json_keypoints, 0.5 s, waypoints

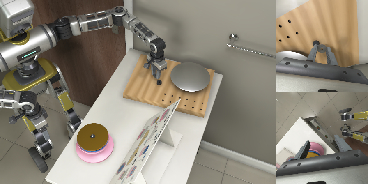R 441 -141 172, 1 1 -100, -100 0 -1, 82. L 451 511 90, 0 0 -100, -100 3 0, 30. Base. Camera 1268 -266 1307, -50 40 -77, 63 78 -1
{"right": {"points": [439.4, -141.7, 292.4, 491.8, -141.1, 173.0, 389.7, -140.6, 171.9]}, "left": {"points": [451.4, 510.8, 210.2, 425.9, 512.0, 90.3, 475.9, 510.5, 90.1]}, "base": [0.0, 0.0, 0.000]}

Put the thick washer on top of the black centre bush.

{"right": {"points": [439.4, -141.7, 292.4, 491.9, -141.0, 173.0, 389.8, -140.6, 171.8]}, "left": {"points": [494.8, 315.7, 233.5, 475.4, 315.7, 113.6, 513.4, 314.6, 113.5]}}
